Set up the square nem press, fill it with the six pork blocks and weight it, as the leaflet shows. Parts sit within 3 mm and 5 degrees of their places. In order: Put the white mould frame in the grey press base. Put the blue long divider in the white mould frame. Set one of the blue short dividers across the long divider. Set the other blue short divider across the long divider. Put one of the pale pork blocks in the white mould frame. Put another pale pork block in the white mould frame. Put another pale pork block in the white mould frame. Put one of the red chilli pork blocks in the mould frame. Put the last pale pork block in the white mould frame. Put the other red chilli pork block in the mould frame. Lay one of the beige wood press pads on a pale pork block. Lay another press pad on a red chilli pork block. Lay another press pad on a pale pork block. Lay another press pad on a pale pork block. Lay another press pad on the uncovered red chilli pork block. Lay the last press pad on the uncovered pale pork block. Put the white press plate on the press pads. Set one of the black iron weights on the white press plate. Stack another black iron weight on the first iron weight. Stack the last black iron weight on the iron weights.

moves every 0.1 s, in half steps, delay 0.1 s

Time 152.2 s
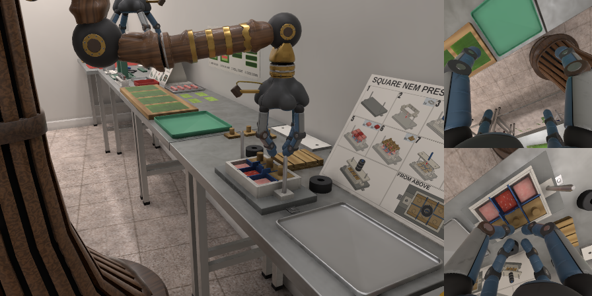C520 R532580480500600499578500563028t500476679i524500679m499524679r476499679e429513466 L418524609500600500564500423195t500610679i610500679m500390679r390500679e318471633

R501508604
R501508604502498499500
R503508603502496499500
R503508603
R503508603
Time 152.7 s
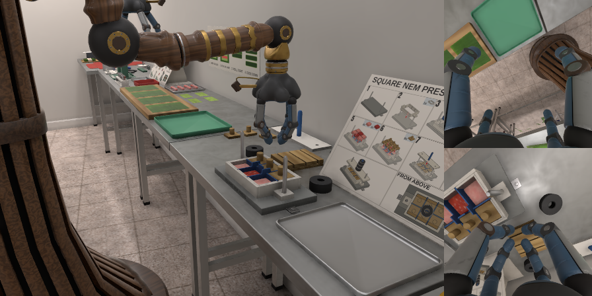C520 R533583509500600499577501564028t500476679i524500679m499524679r476499679e440513463 L417524609500600500564500423195t500610679i610500679m500390679r390500679e318471633

R503508605504498501500e583486496
R503506605504496501500e590480502
R505506602
R503506605
R503506603504498499500
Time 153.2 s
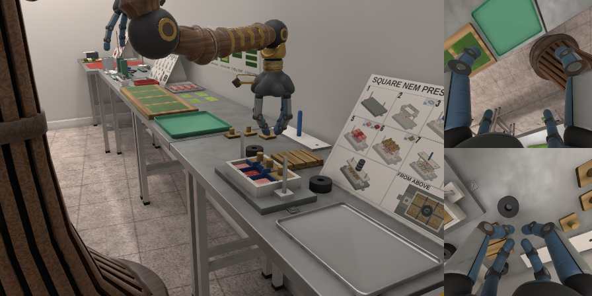C520 R535585539500600499575501566028t500476679i524500679m499524679r476499679e462508464 L418524609500600500564500423195t500610679i610500679m500390679r390500679e318471633

R503506605504496499500
R503504603
R503504597504498501500
R502506582
R502514552
